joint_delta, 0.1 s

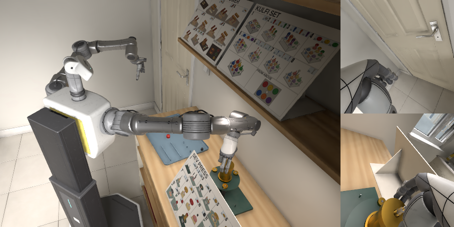R joints 40 114 -70 81 -76 102 -23, 269 -711 198, 0 0 -100, -100 2 0, 69, tips 12 8 134, 26 93 136, 7 93 136, -11 43 71. L joints 97 47 -71 91 -112 93 -97, 661 82 318, 0 0 -100, -94 -35 0, 104, tips 9 10 133, 25 -112 135, 6 -113 135, -11 -113 131. Torso joints 754. Base. Camera -556 -848 1083, 70 40 -59, 49 -87 1

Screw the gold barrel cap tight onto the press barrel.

R576541454621357431329500t500500500i500500500m500500500r500500500 L499500500501499500501500 T501 B500500500
